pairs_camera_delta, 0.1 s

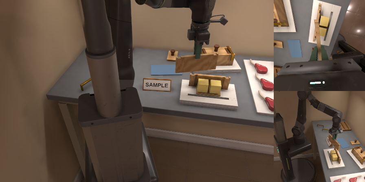R 256 -155 957, 7 77 63, 7 63 -78, 11. Base. Camera 704, -4 -78 -63

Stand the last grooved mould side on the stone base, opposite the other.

position x=+41 y=+38 z=-16 rotation rx=+0.2 ry=+9.0 rz=+6.8 grip=-11 | base forward=+0 left=+0 turn_left=+0.0
